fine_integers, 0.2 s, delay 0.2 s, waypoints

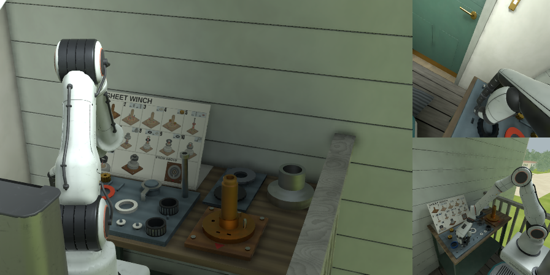R 441 296 39, -11 0 -99, 5 100 0, 0, tips 21 52 176, 23 80 179, 9 62 93, -14 58 82, -30 58 74. Base. Camera -803 -580 952, 86 29 -42, 32 -95 1
44101,29634,3923,-773,-30326,-21,0,2137,5196,17641,2326,8017,17854,928,6226,9284,-1381,5783,8236,-3045,5795,7441,0,0,0

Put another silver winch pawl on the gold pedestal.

44025,28364,7378,-776,-30310,-39,0,2211,6075,17400,2471,7011,17540,927,6274,8996,-1403,5825,8095,-3047,5887,7241,75,1,1
